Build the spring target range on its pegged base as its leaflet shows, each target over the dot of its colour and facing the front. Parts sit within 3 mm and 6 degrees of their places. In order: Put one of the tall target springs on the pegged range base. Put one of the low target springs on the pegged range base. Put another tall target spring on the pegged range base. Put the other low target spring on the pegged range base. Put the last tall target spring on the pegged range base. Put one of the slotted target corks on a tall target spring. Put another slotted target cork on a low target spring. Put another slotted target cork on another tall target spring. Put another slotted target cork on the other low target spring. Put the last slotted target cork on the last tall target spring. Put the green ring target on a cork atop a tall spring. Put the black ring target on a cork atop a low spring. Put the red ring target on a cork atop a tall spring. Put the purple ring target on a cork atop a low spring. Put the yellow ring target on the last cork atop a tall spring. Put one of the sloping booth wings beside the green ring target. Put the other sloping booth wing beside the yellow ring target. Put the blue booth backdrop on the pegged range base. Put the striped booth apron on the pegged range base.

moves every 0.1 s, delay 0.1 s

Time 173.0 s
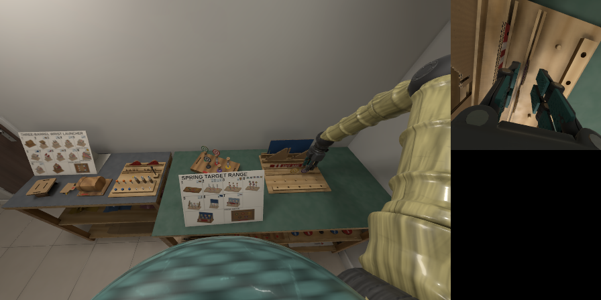C546 R635693402500600500504500400030e628534337

hold
R499505500
R499511500
R499518500
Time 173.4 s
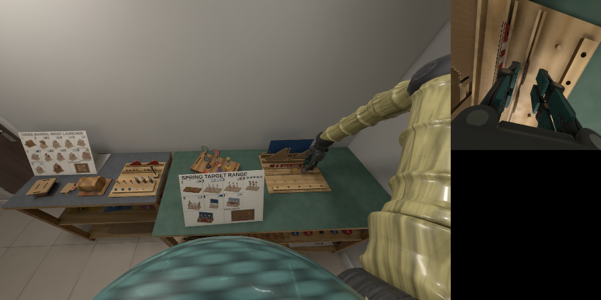C546 R635694402500600500504500400030e628536338

R500522500
R500522500
R500518500
R499512500e501511503
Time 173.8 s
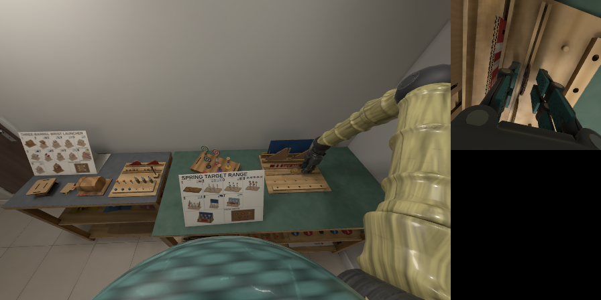C546 R635704402500600500504500400030e627544341

R499506500e502507501
R499502499e501502500
hold
hold
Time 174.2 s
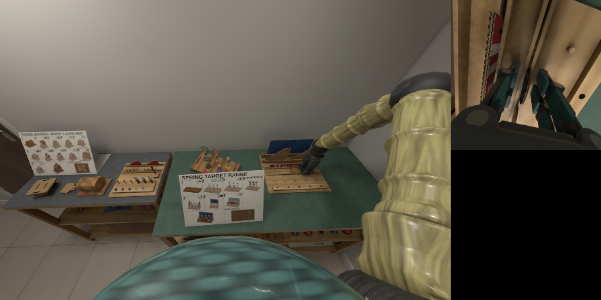C546 R635707403500600500504500400030e628546341

R500499500500500499470
hold
R499499500500500500500
hold
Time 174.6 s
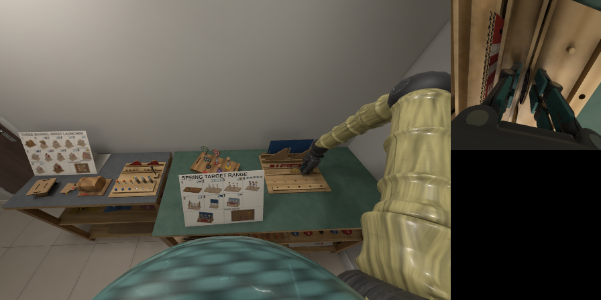C546 R635706403500600500504500400005e627545341

hold
hold
hold
hold
R499491499
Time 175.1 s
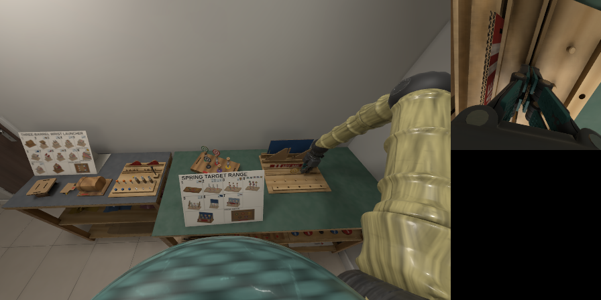C546 R635706403500600500504500400003e627545341

R499483499
R495477500500501500500
R489476500500502500500
R482477500500502500500e490479499
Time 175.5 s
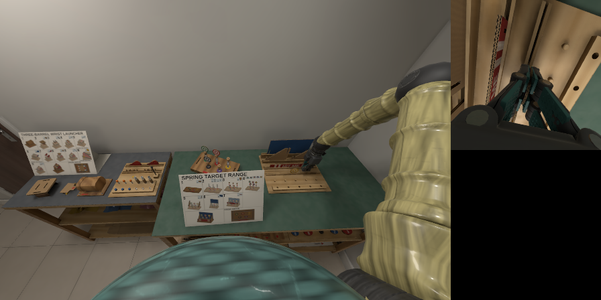C546 R632698403500600500502500400003e625537340

R477480500500502500500e487481501
R470483500499503500500e481482505
R464486501499503500500e475483508
R457488501500503500500e469483510
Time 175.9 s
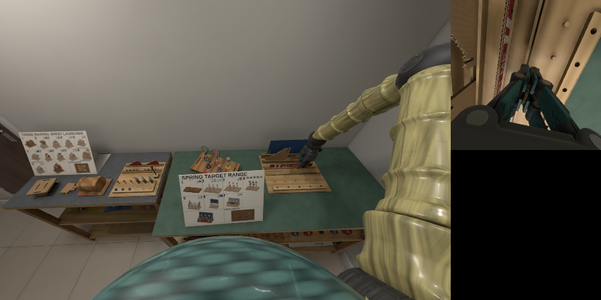C546 R620690403500600500498500400003e617529342

R452490500500504500500e466484511
R449491501500504500500e463486512
R447492501500504500500e460488512
R446494500500504500500e459489511
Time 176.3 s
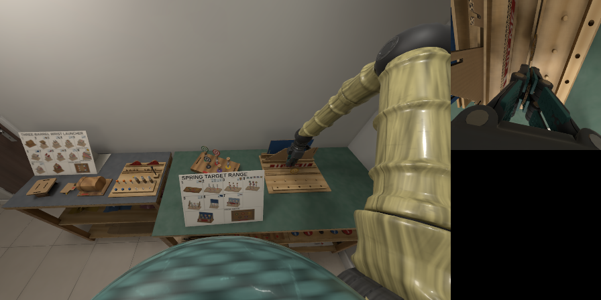C546 R598686403500600500492501400003e600522347

R446494501500504500500
R446494501500504500500
R446494500499504501500
R446495501500504501500
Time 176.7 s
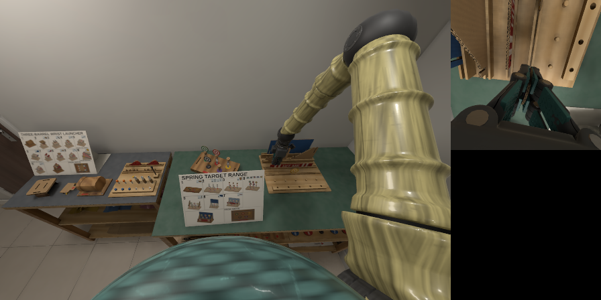C546 R575684403501600500486500401003e581518351

R446495501500505500500e459495505
R446495500500505500500
R445494500500504500500
R446494500500504500500
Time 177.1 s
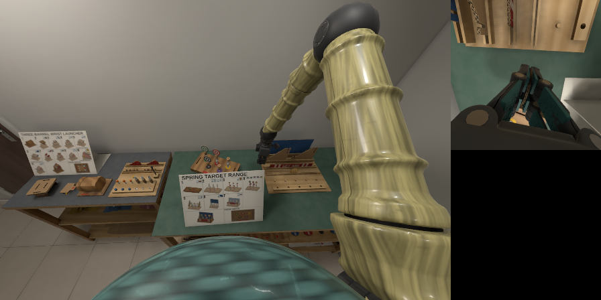C546 R551682403501600500479500402003e561516353

R446494501500504501500
R446495501500504501500e464499498
R447495501500504500500e464499497
R446495501500504500500e462500496
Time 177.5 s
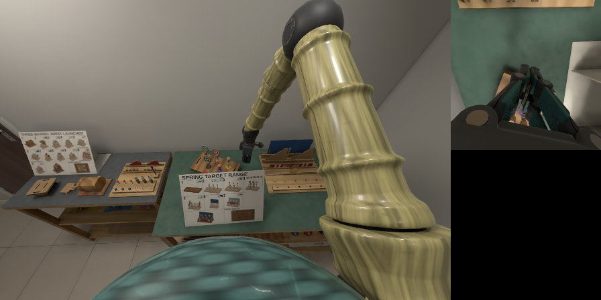C546 R527680404501600500473500404003e543515352

R446495500500504501500
R446498500500504501500
R447501501500504500500
R450506500500504500500
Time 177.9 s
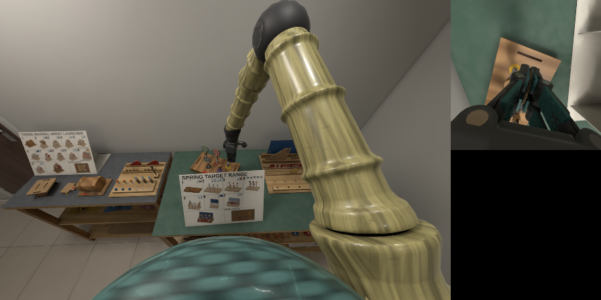C546 R504679404501600499467500406003e525517350

R457510501500504500500
R472513500e482514501
R487514499500501501500
R496508500
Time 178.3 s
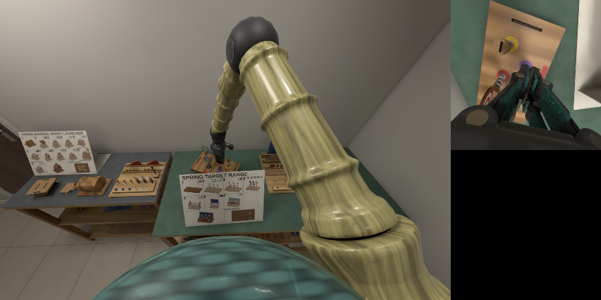C546 R491684404501600499463500407003e516523350

hold
hold
hold
R500501500
